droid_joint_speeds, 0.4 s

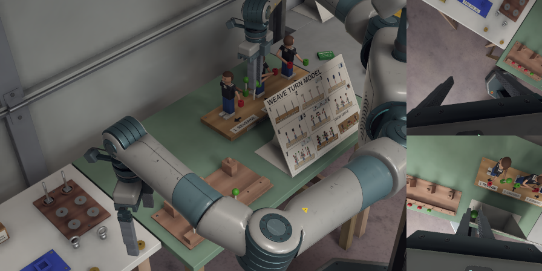R joints 96 60 -88 133 -83 93 102, 442 -278 286, 0 0 -100, -47 -88 0, 20. L joints 101 56 -84 87 -84 105 -147, 628 428 380, 0 0 -100, 0 -100 0, 128. Torso joints 781. Base. Camera 304 1227 1357, 16 -74 -65, -98 -17 -5

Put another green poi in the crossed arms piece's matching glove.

[-0.14, 0.56, -0.04, -0.25, -0.19, -0.06, -0.81, 0.90, 0.00, 0.00, 0.00, 0.00, 0.00, 0.00, 0.00, 0.00, -0.001, 0.000, 0.000, 0.000]
